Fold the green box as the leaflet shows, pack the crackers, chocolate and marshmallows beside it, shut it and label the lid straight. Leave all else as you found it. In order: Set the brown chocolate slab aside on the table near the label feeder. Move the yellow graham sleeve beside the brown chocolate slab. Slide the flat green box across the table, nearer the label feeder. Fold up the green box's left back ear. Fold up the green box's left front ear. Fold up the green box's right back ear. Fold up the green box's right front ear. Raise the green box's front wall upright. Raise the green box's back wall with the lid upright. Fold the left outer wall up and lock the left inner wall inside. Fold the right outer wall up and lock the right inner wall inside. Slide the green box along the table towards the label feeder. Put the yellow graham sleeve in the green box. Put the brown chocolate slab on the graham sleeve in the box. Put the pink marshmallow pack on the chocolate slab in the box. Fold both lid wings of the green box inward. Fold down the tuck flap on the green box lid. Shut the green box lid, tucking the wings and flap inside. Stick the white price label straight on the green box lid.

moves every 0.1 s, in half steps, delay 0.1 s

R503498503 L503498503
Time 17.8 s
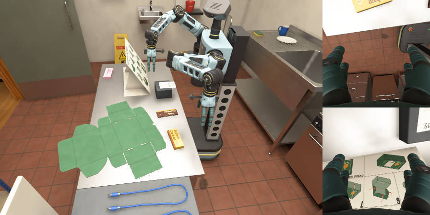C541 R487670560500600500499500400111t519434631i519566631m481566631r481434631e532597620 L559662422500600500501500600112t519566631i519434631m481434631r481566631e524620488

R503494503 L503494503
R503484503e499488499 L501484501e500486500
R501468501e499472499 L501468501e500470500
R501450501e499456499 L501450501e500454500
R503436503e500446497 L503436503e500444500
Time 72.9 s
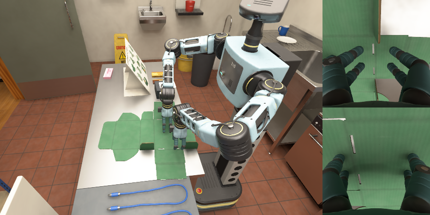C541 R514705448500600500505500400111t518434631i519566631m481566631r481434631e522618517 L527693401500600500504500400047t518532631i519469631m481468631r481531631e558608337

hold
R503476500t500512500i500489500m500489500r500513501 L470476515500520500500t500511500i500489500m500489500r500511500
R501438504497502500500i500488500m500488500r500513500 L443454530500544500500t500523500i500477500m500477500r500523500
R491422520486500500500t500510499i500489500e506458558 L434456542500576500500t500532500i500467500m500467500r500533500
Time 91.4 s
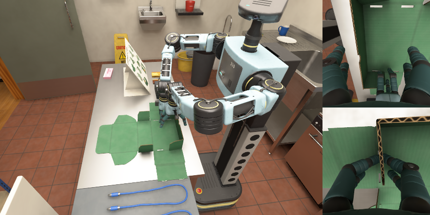C541 R510702459501600500509500400000t518501627i519514631m481531631r481469631e523612525 L524685428503600500401503488112t519566631i519434631m481434631r481565632e542605359

L518626510e491562531
L508610503
L504584499
L503550497
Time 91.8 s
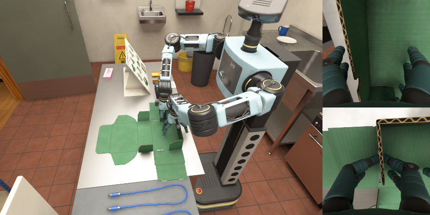C541 R510702459501600500509500400000t518501627i519514631m481531631r481469631e523612526 L526704430506600501401506488112t519566631i519434631m481434631r481566631e540614364

L501526499
hold
hold
Lt500497501
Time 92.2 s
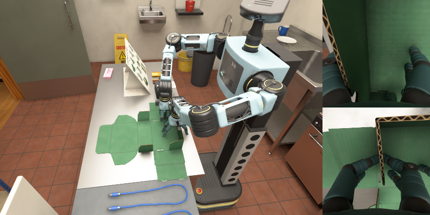C541 R510701459501600500509500400000t518501627i519514631m481531631r481469631e523612525 L526705430501600501401501488112t519568630i519434631m481434631r481567631e540614364

Li500499500r500498501
Rt500497502i500489496 Lr500498501
Rt500499501i500496499
Rt500500499i500501500m500501500r500499500 Lt499497501r500498501
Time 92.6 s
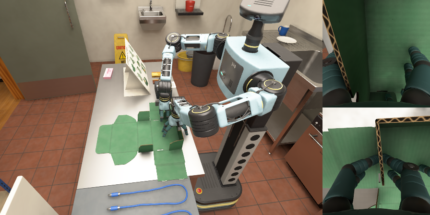C541 R510702459501600500509500400000t518498628i519513631m481531631r481469631e523612525 L526705430500600501401500488112t519567630i519433631m481434631r481567631e540614364

Rt500500498i500505500m500503500r500497500
R499502501t500497499i500506500m500506500r500494500
R487498498t500475503i500518500m500513500r500487500
R472492497500498500500t500473504i500515500m500508500r500491500 Lt500497502i500501500r500497501
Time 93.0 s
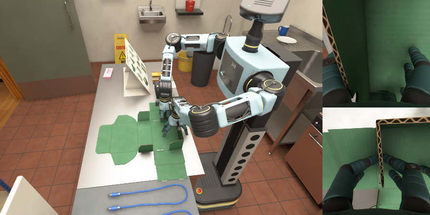C541 R510702459500600500509500400014t518491628i519521631m481537631r481463631e523612525 L526705430500600501401500488112t519567630i519433631m481434631r481567631e540614364

R446480494i500510500m500502500r500498500 Lt500496502
R419472492500496500500t500491501m500495500r500505500
R394460489m500492500r500508500
R379456487500496500500t500498500m500492500r500508500
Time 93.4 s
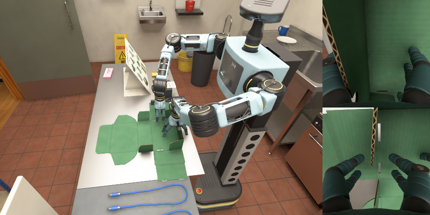C541 R499698458501600500511500401044t518470631i519531631m481537631r481463631e522612523 L526705430500600501401500488112t519567631i519434631m481434631r481566631e540614364

R403464489e492488466
R442478492
Lt499496502r500497502
L500516497
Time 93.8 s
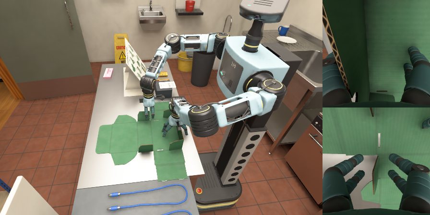C541 R487693456501600500512500401046t518469631i519531631m481532631r481468631e521610518 L526705430500600500401500488112t519566631i519434631m481434631r481566631e540614364

Li500500501
R499502501
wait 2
R499502501 Lt500495502m500499501
R497502503 Lr500497501
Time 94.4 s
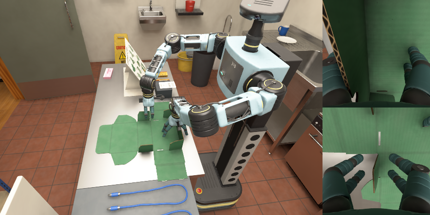C541 R487693456501600500512500401046t518469631i519531631m481532631r481468631e521610518 L526705430500600501401500488112t519567631i519434632m481434631r481566631e540614364

Li500501500
R499502501 Lt499495501i500501499m500501500
hold
hold
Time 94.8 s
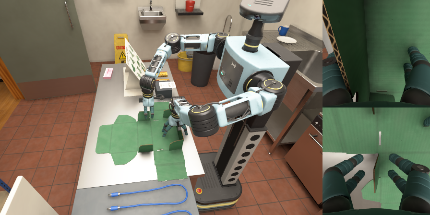C541 R487693456501600500512500401046t518469631i519531631m481532631r481468631e521610518 L526705430500600501401500488112t518566631i519435631m481433631r481566631e540614364

Rm500491500r500508501 Lm500501500
Rm500486498r500513498 Lm500501500
Rm500486497r500514497 Lt500496502i500499500
Rm500486497r500514497
Rm500487496r500513496
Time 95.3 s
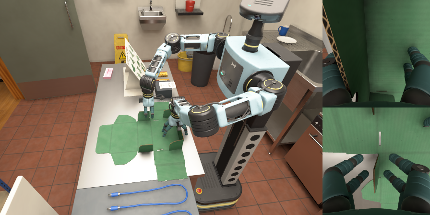C541 R487693456501600500512500401046t518469631i519531631m481519630r481481629e521610518 L526705430500600501401500488112t519566631i519434631m481434631r481566631e540614364

Rm500487495r500513495 Lr500498501
Rm500487494r500513494
Rm500488494r500512494
Rm500488494r500512494 Lm500500499
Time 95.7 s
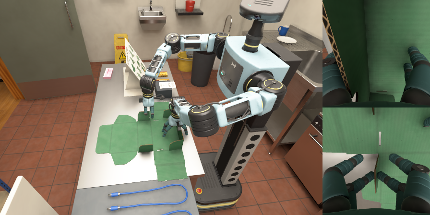C541 R487694456501600500512500401046t518469631i519531631m481507626r481492626e521610518 L526705430500600501401500488112t519566631i519434631m481434631r481566631e540614364

Li500500501
hold
Rm500489494 Li500501501
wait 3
Lm500499501
R499498499 Lt500495502
hold
hold
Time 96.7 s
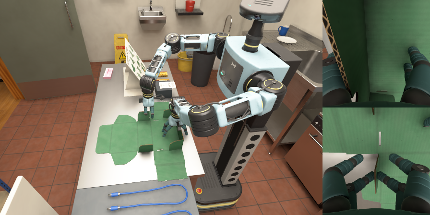C541 R487693456501600500512500401046t518469631i519531631m481507626r481493626e521610518 L526705430500600501401500488112t519566631i519433631m481433631r481566631e540614364

R520494500 Li500502499m500501500
R538492502
R557492504
R564500502
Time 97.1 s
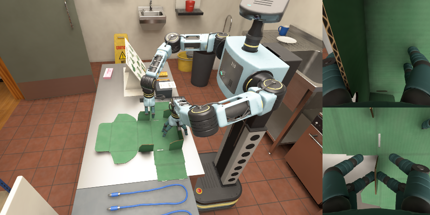C541 R490693456500600500512500401046t518469631i519531631m481507626r481493626e521609521 L526705430500600501401500488112t519566631i519435631m481434631r481566631e540614364

R566510502
R564520502 Li500499500
R561530502
R555540502e503512506 Li500499501
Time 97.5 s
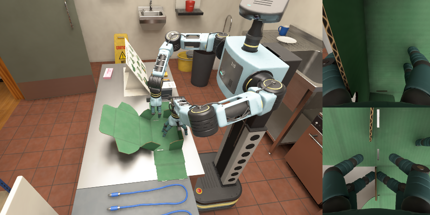C541 R500694457500600500512500401046t518469631i519531631m481507625r481493626e522610524 L526705430500600501401500488112t519566631i519435630m481434631r481566631e540614364

R549550502e501518499
R542552501e500520494
R528542500
hold
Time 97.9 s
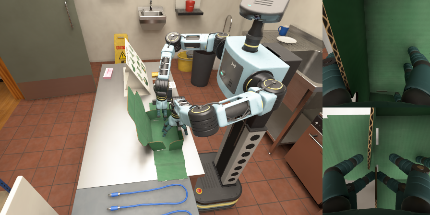C541 R507700457500600500512500401046t518469631i519531631m481506625r481493626e522612523 L526705430500600501401500488112t519566631i519434631m481434631r481566631e540614364

hold
Lt499495503
hold
hold
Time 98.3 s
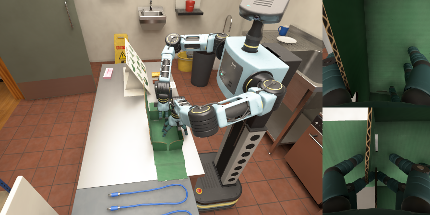C541 R508702457500600500512500401046t518469631i519531631m481507625r481493626e522613523 L526705430500600501401500488112t519566631i519434631m481434631r481566631e540614364

R503506500 Lt499495502
R503508500
hold
R504510501 Lt500495501
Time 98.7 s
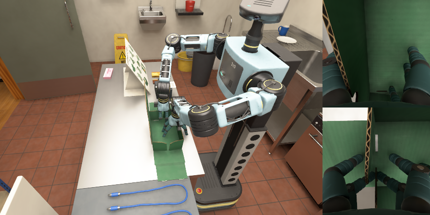C541 R508703457500600500512500401046t518469631i519531631m481506625r481493626e522613523 L526705430500600500401500488112t518566632i519434631m481434631r481566631e540614364

hold
Lr500499501
hold
R503504500
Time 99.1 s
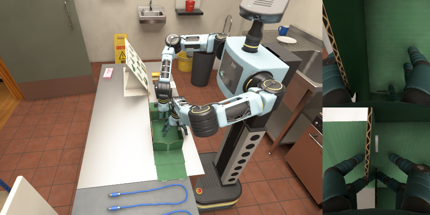C541 R508703457500600500512500401046t518469631i519531631m481506625r481493626e522613523 L526705430500600501401500488112t519566631i519434631m481434631r481566631e540614364

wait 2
Rt500513501i500492501
Ri500488498
Rt500514500i500487498 Li500500499r500498500
Rt501515498i500488497
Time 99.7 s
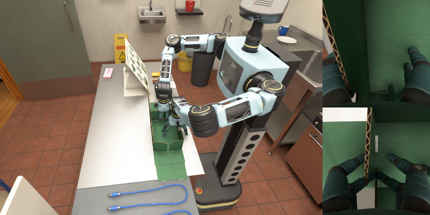C541 R508703457500600500512500401027t518480632i519523631m481506625r481493626e522613523 L526705430500600501401500488112t519566631i519434631m481434631r481566631e540614364

Rt501516497i500490498
Ri500490498
Ri500491498
hold
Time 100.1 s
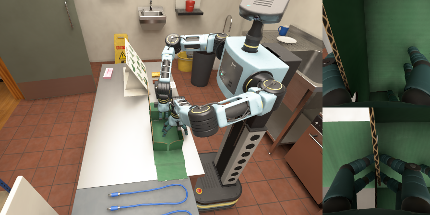C541 R508703457500600500512500401000t519496629i519512629m481506625r481493626e522613523 L526705430500600500401500488112t519566631i519434630m481434631r481566631e540614364

Ri500491497 Li500500501
Rt499504498i500491497 Lr500499501
Rt499506496
Rt499508495i500492498 Lt499495502
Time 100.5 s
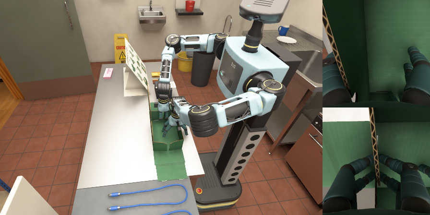C541 R508703457500600500512500401000t518495629i519510629m481507625r481493626e522613523 L526705430500600500401500488112t519566631i519434631m481434631r481566631e540614364

Rt499510494
Rt500511494
L500512497t500492501r500494501
L500482497t500494500r500494500
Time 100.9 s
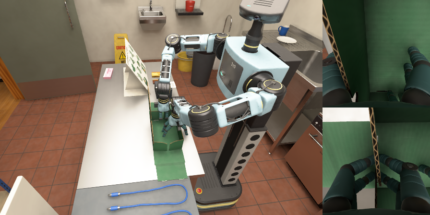C541 R508703457500600500512500401000t518497628i519511630m481507625r481493626e522613523 L526705430500600500401500488112t519566631i519434631m481434631r481566631e540614364

R503504500500500500500 L500444497
R503502500500500503500 L503408494500500492500t500493501r500494501
R503502500499500507500 L503388489500500497500t500494500r500494500
R503502500498500510500 L502392467500500503500t500495500r500495500e516438456
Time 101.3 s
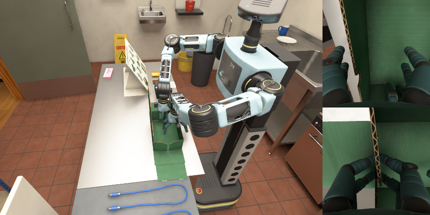C541 R508703457499600500512500401000t518497628i519511630m481507625r481493626e522613524 L525694429503600501401503488107t519557631i519434631m481434631r481559631e541609360

R503504500500500511500 L498400446500498506500t500495500r500495500
R503504500500500508500 L495420426507480501500t500495500r500495500
L495438418518458496500t500495500r500495500
L494454411527438490500t500495500r500495500
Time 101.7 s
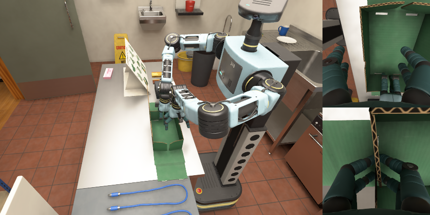C541 R508703457494600499512500401000t518497628i519511630m481507625r481493626e522612524 L525680419502600505402502480101t519551631i519434631m481434631r481553631e548601348

L494464408530430488500t500495500r500495500
L494470405531426486500t500495500r500495500
L494474402531426486500t500495500r500495500
L496480398531426486500t500495500r500495500
